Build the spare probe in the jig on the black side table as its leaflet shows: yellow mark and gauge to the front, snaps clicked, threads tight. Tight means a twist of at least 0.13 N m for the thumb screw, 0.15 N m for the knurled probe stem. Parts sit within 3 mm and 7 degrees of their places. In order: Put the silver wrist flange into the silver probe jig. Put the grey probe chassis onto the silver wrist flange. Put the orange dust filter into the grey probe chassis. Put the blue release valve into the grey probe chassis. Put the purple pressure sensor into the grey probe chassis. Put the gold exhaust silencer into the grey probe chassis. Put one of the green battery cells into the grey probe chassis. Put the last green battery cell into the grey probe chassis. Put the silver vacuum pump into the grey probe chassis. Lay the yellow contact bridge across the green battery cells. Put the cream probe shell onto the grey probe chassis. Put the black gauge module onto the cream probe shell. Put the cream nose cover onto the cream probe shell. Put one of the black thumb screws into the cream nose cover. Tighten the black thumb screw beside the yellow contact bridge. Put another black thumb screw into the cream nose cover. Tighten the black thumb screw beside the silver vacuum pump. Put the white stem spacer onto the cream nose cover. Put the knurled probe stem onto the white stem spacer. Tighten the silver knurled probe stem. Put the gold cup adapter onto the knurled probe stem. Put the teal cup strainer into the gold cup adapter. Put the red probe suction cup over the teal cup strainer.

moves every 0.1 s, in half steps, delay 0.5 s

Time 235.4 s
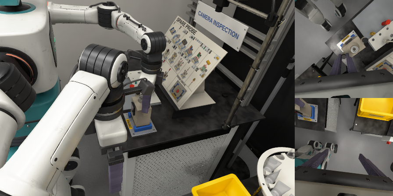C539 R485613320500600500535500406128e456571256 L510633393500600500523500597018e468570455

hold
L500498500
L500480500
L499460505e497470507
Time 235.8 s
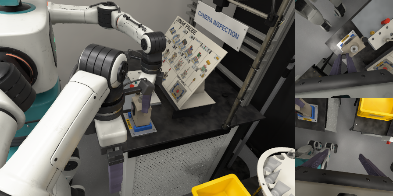C539 R485613320500600500535500406128e456571256 L510633393500600500524500597022e468570455

L489454537500496500500e491468536
L481458572500490500503
L475480594500486500500
L471502604500484500500
L469516607499484503500
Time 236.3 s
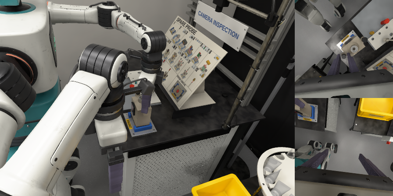C539 R485613320500600500535500406128e456571256 L510631393500600500524500597027e468569455

L469522607499482503500
L471528606501480502500e446514581
L471530604501480502500e442512575
L471532604501478502500e436514571
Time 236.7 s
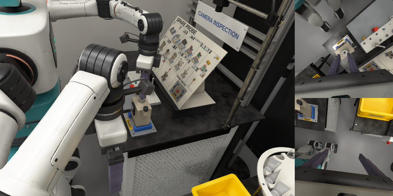C539 R485613320500600500535500406128e456571256 L506623407501600500518500598030e465564469

L471534604501478502500e433516564
L472534601501478502500e430514558
L472536601500480500500
L472540601500480500500
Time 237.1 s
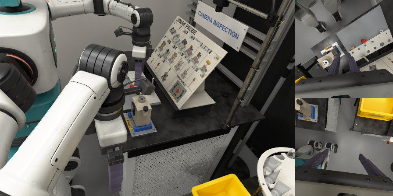C539 R485613320500600500535500406128e456571256 L500628431501600500504500600030e454568490

L472544601501480502500
L471546599501482502500
L473548595502484499500
L477554586502488499500
